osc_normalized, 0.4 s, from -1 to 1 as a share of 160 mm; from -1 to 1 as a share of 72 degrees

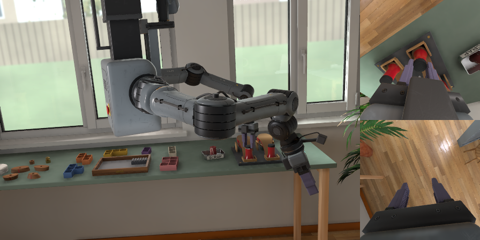R 460 -484 186, 35 -20 -92, -50 -87 0, 60. L 628 253 82, 0 0 -100, -55 84 0, 35. Base. Camera -171 -1316 655, 26 94 -23, 96 -28 -8

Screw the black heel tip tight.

[0.000, 0.000, 0.000, 0.000, 0.000, 0.000, -0.27, 0.005, -0.002, 0.000, 0.000, -0.002, -0.690, 0.56, 0.000, 0.000, 0.000]
